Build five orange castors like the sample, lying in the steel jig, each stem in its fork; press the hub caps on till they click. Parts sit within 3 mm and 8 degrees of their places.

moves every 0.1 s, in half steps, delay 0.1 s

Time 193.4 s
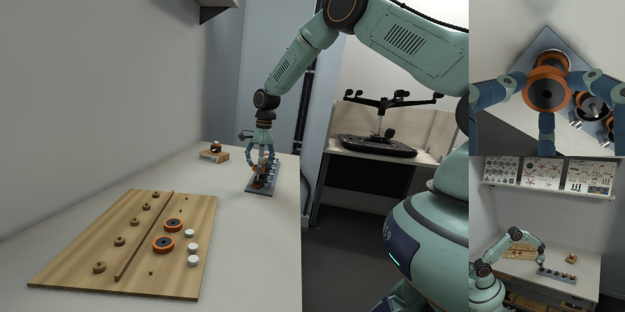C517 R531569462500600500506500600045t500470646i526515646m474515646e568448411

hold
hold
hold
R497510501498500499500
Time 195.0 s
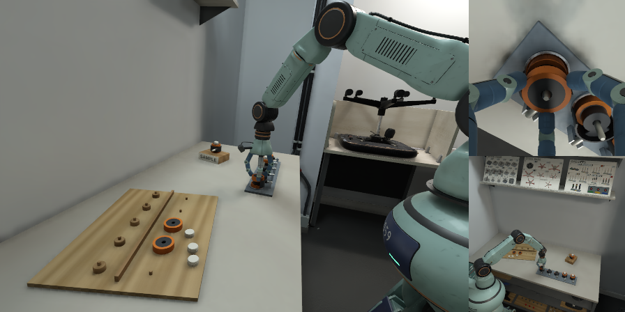C517 R531580463501600499506501600045t500469646i526515646m474515646e565456415

Rt500498500i502501500m498501500
Rt500496500i503502500m496502500
R501494498t500496500i503502500m496502500
R501486498i503502500m497502500
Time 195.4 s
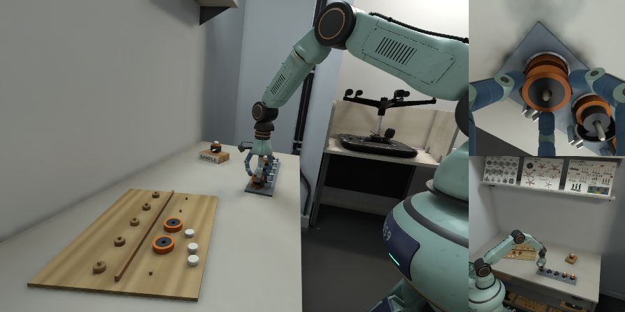C517 R531580463501600499506501600052t500465646i529517646m470517646e565455414

R500474500t500498500
R499466502i502501500m498501500
R498466499t500499500
R494470491i501501500
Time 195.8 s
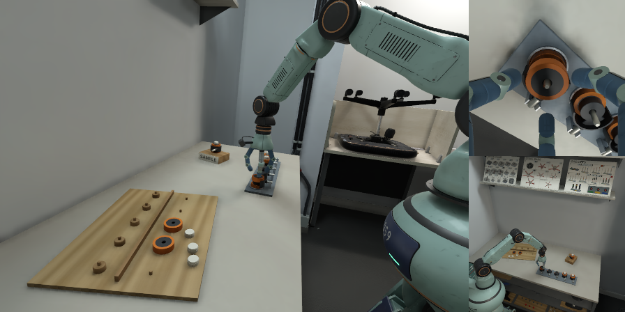C517 R531573463501600499506501600057t500463646i532518646m468518646e567451413

R475478465
R458486437
R447492420498498499500
R442498413500496500500
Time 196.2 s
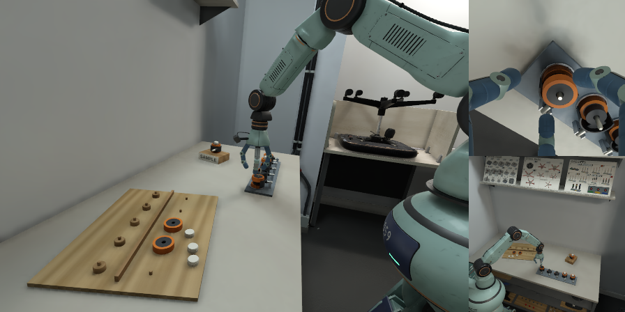C517 R523570451501600499506501600058t500463646i532519646m468518646e563447405

R441502412500494500500
R442504410
R442504410500496500500
R440504409
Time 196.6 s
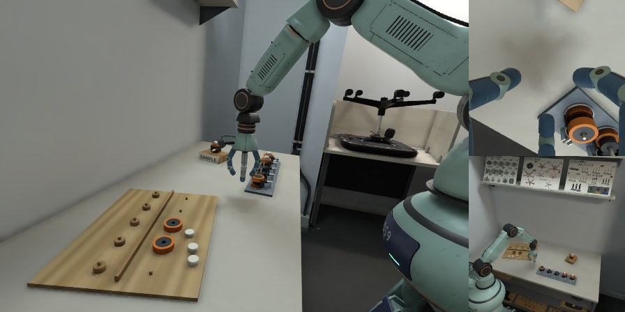C517 R510571431501600499502501600058t500463646i532519646m468518646e556445395

R441504412499496502500
R441504412499496502500
R441504414499496502500
R441504412499496502500
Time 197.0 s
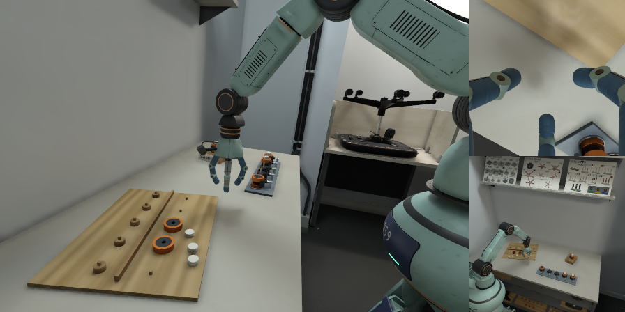C517 R496571412501600500499500600058t500463646i532519646m468518646e549446384

R442504410500496500500
R441506412500496500500
R441506412499496502500
R441504412499496502500
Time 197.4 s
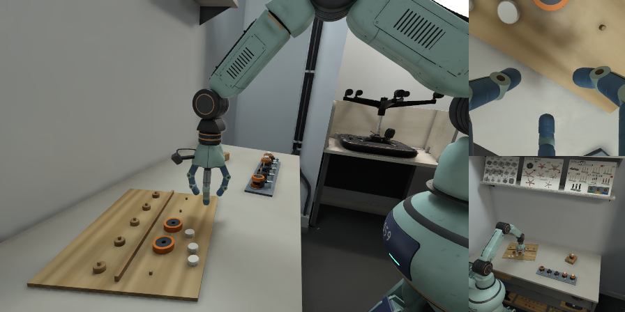C517 R483572392501600500496500600058t500463646i532519646m468518646e542450374

R441504412499496502500
R443504415499496502500
R445504419500496500500
R451504425500496500500
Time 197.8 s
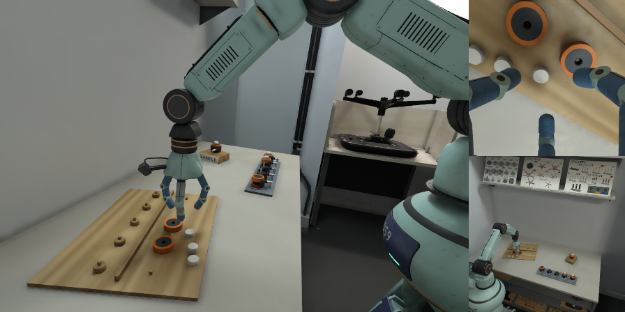C517 R470573373501600500493500600058t500463646i532519646m468518646e537456363

R464504446
R478502467499498502500
R490500486
R498500496
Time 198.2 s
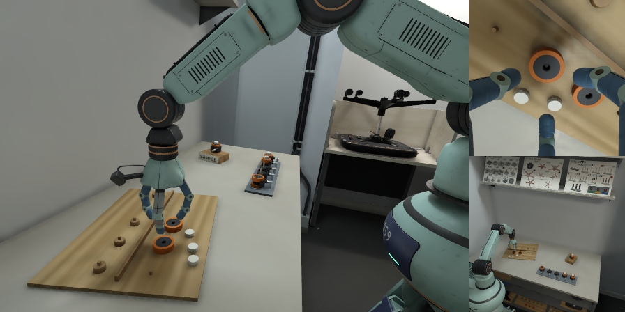C517 R465574364500600500492500600058t500463646i532519646m468518646e534460359

hold
hold
R500510500
R500520500
R500534500
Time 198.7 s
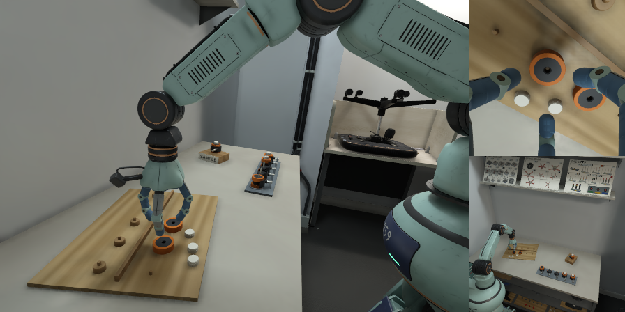C517 R465576364500600500491500600058t500463646i532519646m468518646e534461359

R500544500
R500548500
R500540500
R502530501
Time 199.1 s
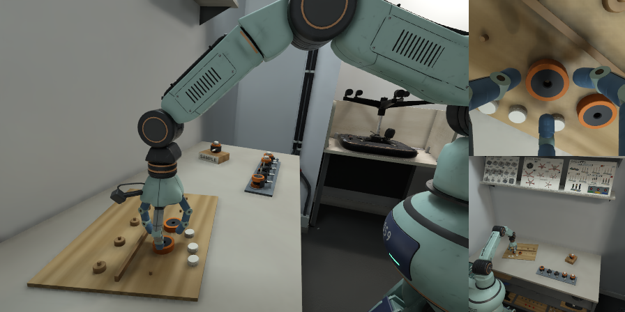C517 R465585364500600500491500600058t500463646i532519646m468518646e531468359

R500520500
R500512500
hold
hold
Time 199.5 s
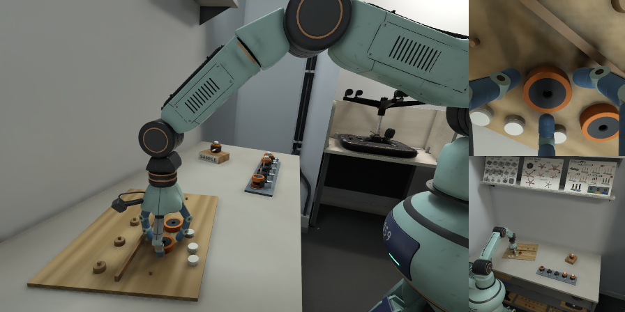C517 R465588364500600500491500600058t500463646i532519646m468518646e531470359

Rt500505500i496497500m504498500
Rt500503500i498499500m502499500
Rt500503499i495497499m505497499
Rt500503500i497498500m503499500
Rt500503501i497498501m503498501
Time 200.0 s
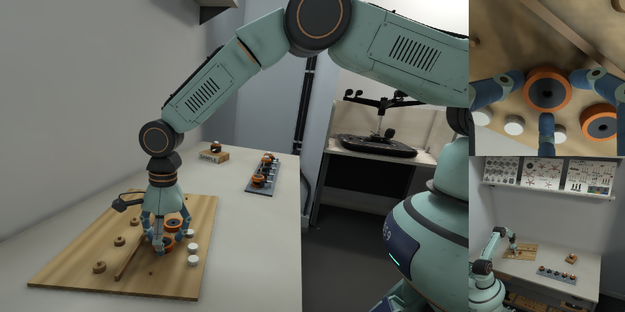C517 R465588364500600500491500600049t500467646i528516646m472516646e531470359

Rt500503501i497498501m503499501
Rt500498500i501501500m503498500
Rt500503499i497498499
Rt500507498i491495497m508496497
Rt500512497i486492495m513493495
R500498500i486492495m514492495
R500486500
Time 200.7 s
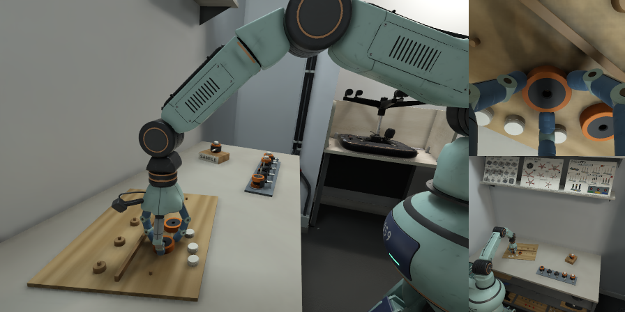C517 R465588364500600500491500600045t500470646i526515646m474515646e531469359

R502474504
R518468528m512493495
R534468558500502500500
R546474580500506500500
